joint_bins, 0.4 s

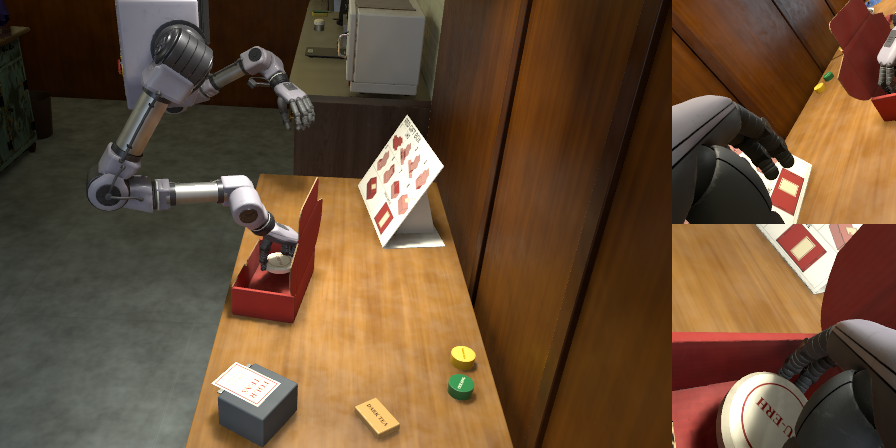R joints -38 -1 126 12 -52 -21, 255 -237 843, 0 0 -100, 96 27 0, 78, tips 15 -3 124, 25 91 125, 5 90 125, -12 43 56, -28 40 51. L joints -2 33 130 78 -77 -39, 401 192 1050, 12 -32 -94, -32 88 -34, 52, tips 15 -13 124, 24 -81 125, 5 -80 126, -14 -81 121, -35 -81 109. Torso joints 561. Base. Camera -95 -1640 1763, 29 82 -49, 95 -31 5

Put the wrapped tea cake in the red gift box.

133 129 103 132 147 123 169 128 128 128 128 128 128 128 128 128 128 128 128 128 128 128 128 128 128 128 128 128 139 128 128 128 128 128 128 128 128 128 128 128 128 128 128 128 128 128 128 128
